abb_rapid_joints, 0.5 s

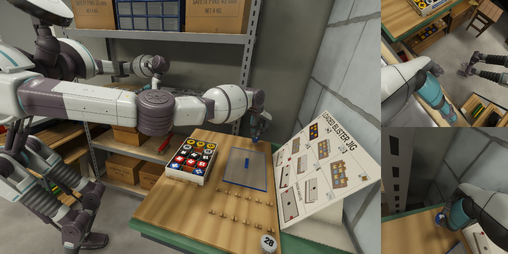R joints 110 3 -78 39 69 -53 13, 1024 103 907, -2 4 -100, 91 42 0, 3, tips 21 40 153, 25 73 155, 9 54 83. L joints 57 77 -22 130 105 -104 20, 383 348 984, -73 14 -67, -51 53 67, 119, tips 21 14 152, 30 -130 154, 6 -130 154. Torso joints 409. Base. Camera 645 -735 1352, 3 90 -44, 100 -2 4
T_ROB_R: MoveAbsJ [109.9,2.9,-77.8,39.4,69.3,-53.3,13.4], vmax, fine, tool0;
T_ROB_R: g_MoveTo 3.3;
T_ROB_R: Set_thumb [21.1,39.7,153.5];
T_ROB_R: Set_index [24.5,72.6,155.4];
T_ROB_R: Set_middle [8.5,54.2,82.9];
T_ROB_L: MoveAbsJ [56.7,77.2,-22.3,129.8,105.4,-103.7,19.5], vmax, fine, tool0;
T_ROB_L: g_MoveTo 119.0;
T_ROB_L: Set_thumb [21.4,13.5,151.9];
T_ROB_L: Set_index [29.9,-129.6,153.6];
T_ROB_L: Set_middle [5.8,-130.1,154.5];
Set_torso [408.7];
Set_base [0.0,0.0,0.0];

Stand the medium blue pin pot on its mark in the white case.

T_ROB_R: MoveAbsJ [112.6,12.7,-78.7,57.3,68.1,-58.9,22.2], vmax, fine, tool0;
T_ROB_R: g_MoveTo 0.0;
T_ROB_R: Set_thumb [22.1,45.7,151.5];
T_ROB_R: Set_index [24.4,67.7,153.4];
T_ROB_R: Set_middle [8.6,55.0,82.4];
T_ROB_L: MoveAbsJ [56.9,76.9,-22.3,129.9,105.3,-104.0,19.8], vmax, fine, tool0;
Set_base [0.0,-0.1,0.0];
